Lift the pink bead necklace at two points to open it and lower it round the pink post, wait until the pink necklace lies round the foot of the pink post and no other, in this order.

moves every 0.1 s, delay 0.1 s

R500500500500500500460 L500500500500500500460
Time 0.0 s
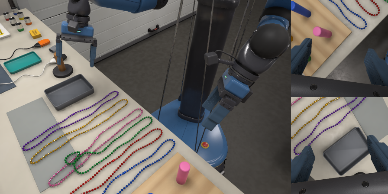C546 R440617400481592467406473478094e510586468 L540617343455586478524535591094e607586422

R502502494498502499460 L494502506502499501460
R505507485496504497460 L484507515504496503460
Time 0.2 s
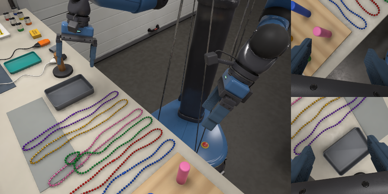C546 R440617399481592466406473479094e510586468 L540617343455586479524535591093e607586422

R507511477494506495460 L475512524506494504460
R509514471492508494460 L469514529507494506460
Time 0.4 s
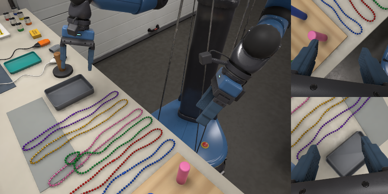C546 R442619395483592464404475483067e510586468 L536619347453586480519532593065e607586423

R510516468491508494469 L466516532508493507470
R511517468491508494500 L465518533508493507500
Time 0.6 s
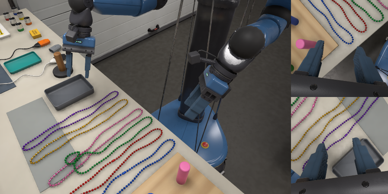C546 R444622388484590459403479491039e509586467 L528622354450585483513527595051e608586424

R510518468490508495500 L465518532507493507500
R510519468490508495500 L466519532507493508500
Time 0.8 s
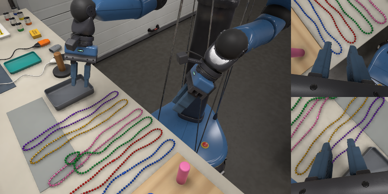C546 R446626381486588454401483498029e509586466 L521627361447583485507522597028e609586425

R510521468490508495500 L466520532507494508500
R509522468489508496500 L466521531506494508500
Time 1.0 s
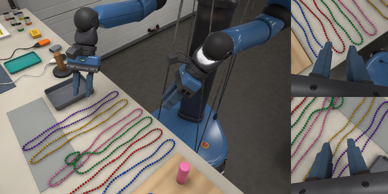C546 R449632372486584447401488507029e508586465 L511632370442580486499516599028e610586425

R509523469489508497500 L467523529506494509500
R508525470488508497500 L468525529506494510500
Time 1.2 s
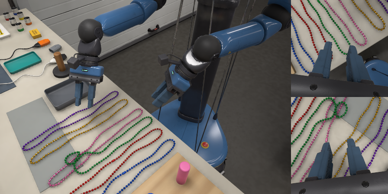C546 R451637365485580442401491514029e507586464 L504637377438577487494511599028e609586425

R507527472488508498500 L469527528505494511500
R507529473488508499500 L471529526504494511500
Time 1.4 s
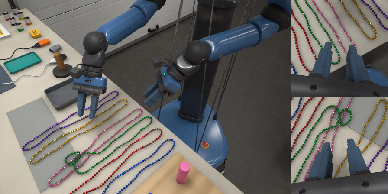C546 R452642360483576437402494519029e507586463 L498642381434574487489508599028e608586425

R506528477488507499500 L475529522504494510500
R504526483489506499500 L480525516503495509500
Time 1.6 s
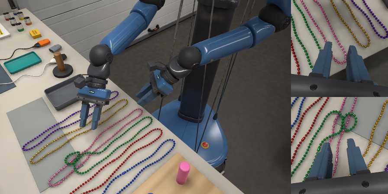C546 R453648355480570432403497525029e506586461 L492649387429569486484504599028e606586424

R502517490493505500500 L488517510502497506500
R501507497 L495507504
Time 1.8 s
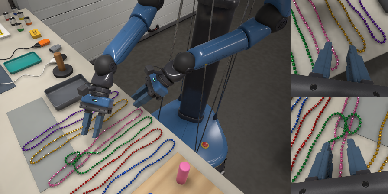C546 R454654351477565428405500530029e505586459 L489654390426565485481501598028e603586423

hold
R501500500
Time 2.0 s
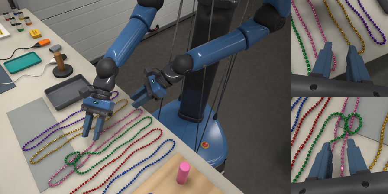C546 R454655351476565427405500531029e504586458 L488655390425565485480500598028e602586423

R501500500
R500500500500500500493 L500500500500500500496
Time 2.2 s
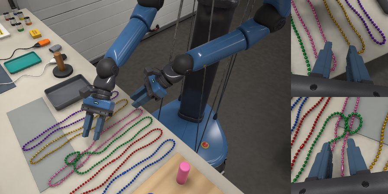C546 R454655351476565427405500531029e504586458 L488655391425564485480500598028e602586423

R499503500 L500503500
R500508500 L501508499
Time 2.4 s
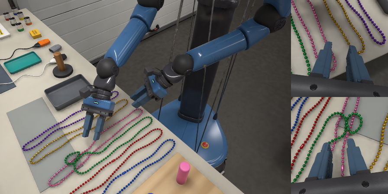C546 R454655351476565427405500531026e504586458 L488655391425564485480500598028e602586423

R500511500 L501511499
R500512501 L501511499
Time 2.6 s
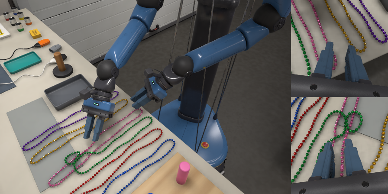C546 R454658351476565427405500531022e504586456 L488658390425564485480500598024e601586422

R500511501 L501511499
R500510500 L500510499
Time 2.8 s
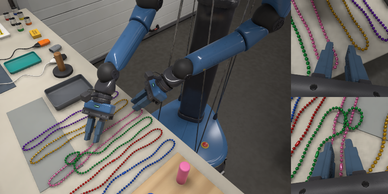C546 R454660351476565427405500531022e503585455 L488660390425564485480500598024e600586422

R500507499 L500508500
R500505500 L500505500
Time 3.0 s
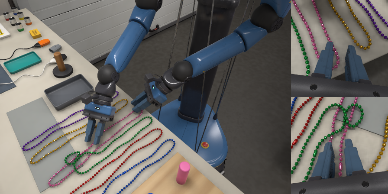C546 R454662351476565427405500531022e503585455 L488662390425564485480500598024e599586422

hold
hold
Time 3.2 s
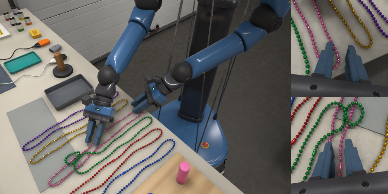C546 R454663351476565427405500531022e502585454 L488663390425564485480500598024e599586421

R500500500500500500478 L500500501500499500476
hold
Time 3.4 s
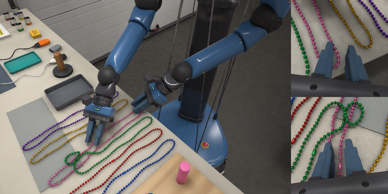C546 R454663351476565427405500531022e502585454 L488663390425564484480500598024e598586421

hold
hold
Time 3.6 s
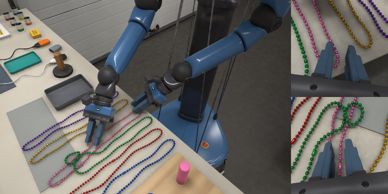C546 R454663351476565427405500531022e502585454 L488663390425564484479500598021e598586421

hold
hold
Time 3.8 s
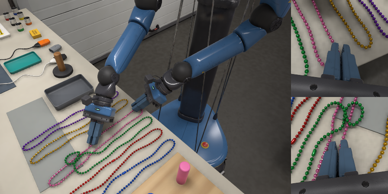C546 R454663351476565427405500531005e502585454 L488663390425564484479500598005e598586421

hold
hold
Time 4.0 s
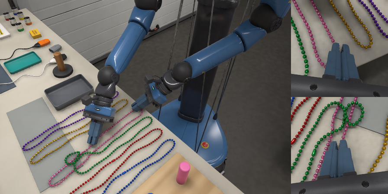C546 R454663351476565427405500531005e502585454 L488663390425564484479500598004e598586421

R500492500 L500492500
R500484500 L500484500
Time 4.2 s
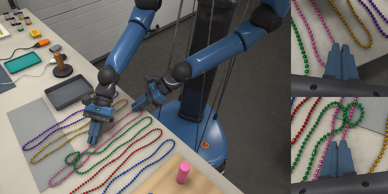C546 R454662351476565427405500531005e502585454 L488662390425564484480500598004e598586421

R500478502 L501478499
R499474502499499500500 L502474499
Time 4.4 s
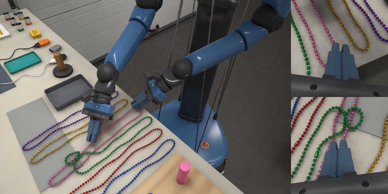C546 R454658351476565427405500531005e503585456 L488658390425565484480500598004e600586422

R498469504499498500500 L501469497
R496465505500497500500 L501466495
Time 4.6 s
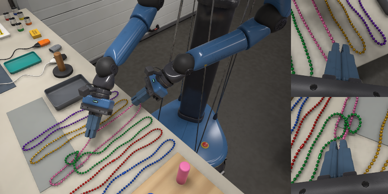C546 R454652352477564427405500530005e504586458 L489652390425565484480500598004e603586423

R495462507500497500500 L500462494
R493460508500496500500 L501461492
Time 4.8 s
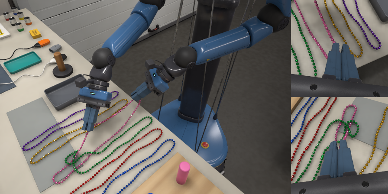C546 R453644353479564426404500528005e506586461 L489644388425565484480500598004e605586424

R493461510500495500500 L500460491
R493460511500496500500 L500460491
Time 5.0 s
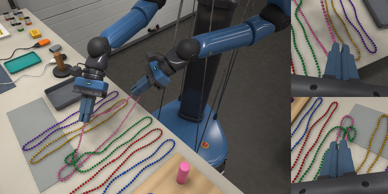C546 R451633356482564426403500524005e507586464 L489633386425564484480500598004e607586424

R494460511500496500500 L500460490
R494460511500495500500 L499460490
